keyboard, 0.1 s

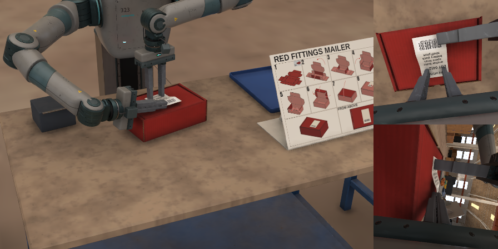R -74 821 1600, 80 19 57, 15 -98 11, 0. L -99 826 1684, 0 100 0, -81 0 -58, 34. Base. Camera 917, 0 49 87, 100 -1 0

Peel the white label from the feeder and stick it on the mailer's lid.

R> r2 z13
